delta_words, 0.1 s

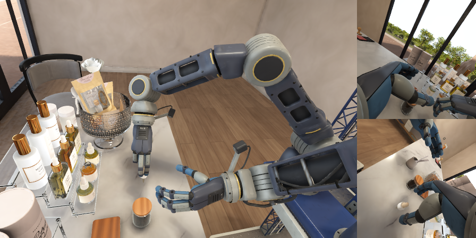R -43 444 412, 1 100 0, 5 0 -100, 65, tips 13 0 105, 20 76 105, 5 79 105, -9 34 56. L 30 359 289, -83 21 51, 52 0 85, 67, tips 13 1 105, 18 -78 106, 3 -79 105, -10 -80 102. Camera 539, 7 55 83, 99 -13 0

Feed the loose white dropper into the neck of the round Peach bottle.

R left 1 down 19 close 19t500512500i500489500m500488500r500500500 L right 0 close 10t500495500i500502500m500501500r500506500
